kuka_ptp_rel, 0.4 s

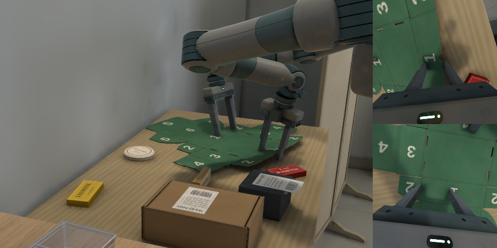R joints 65 16 -76 53 -103 95 -145, 666 -156 18, -30 0 -96, -2 100 0, 90. L joints 74 4 -113 113 -124 81 28, 419 -65 20, 18 1 -98, -98 -2 -18, 56. Torso joints 765. Base. Camera -303 1220 573, 61 -73 -31, -76 -65 3

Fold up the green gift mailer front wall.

R: PTP_REL {A1 0.01, A2 -0.05, A3 0.00, A4 -0.13, A5 0.01, A6 0.00, A7 -0.07}
L: PTP_REL {A1 2.11, A2 -2.26, A3 -1.31, A4 6.30, A5 -6.95, A6 7.83, A7 8.30}
